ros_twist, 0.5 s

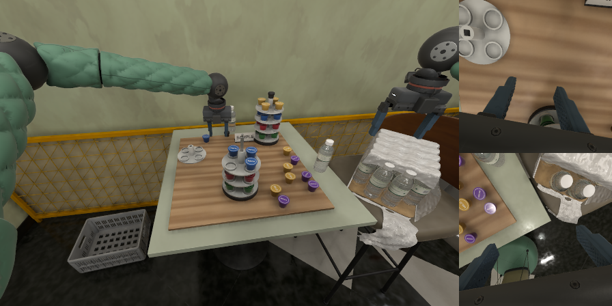R 669 -399 301, 0 0 -100, 0 -100 0, 110. L 828 155 165, 10 1 -100, 13 -99 0, 54. Base. Camera 149 10 566, 80 11 -59, 14 -99 0

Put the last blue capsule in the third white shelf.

right_twist: {linear: {x: 0.000, y: -0.001, z: 0.000}, angular: {x: 0.00, y: 0.00, z: 0.00}}
right_gripper: {position: 0.110}
left_twist: {linear: {x: 0.185, y: 0.118, z: -0.084}, angular: {x: -0.01, y: -0.17, z: -0.57}}
left_gripper: {position: 0.054}
cmd_vel: {linear: {x: 0.000, y: 0.000}, angular: {z: 0.000}}
